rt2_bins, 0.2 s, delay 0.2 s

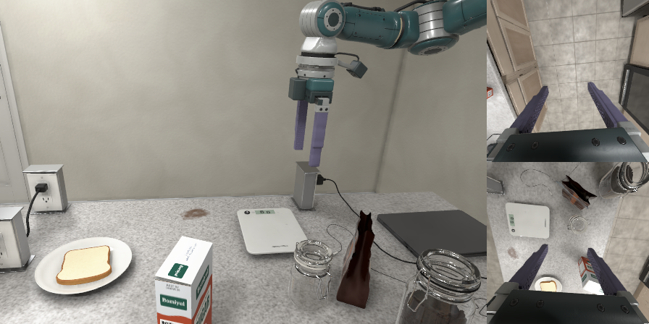R 286 -390 318, 0 0 -100, 0 100 0, 80. L 397 295 322, 0 0 -100, 0 100 0, 80. Camera 501 172 516, -16 -92 -36, -99 15 4

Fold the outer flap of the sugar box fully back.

0 128 128 114 128 128 128 0 128 128 114 128 128 128 0
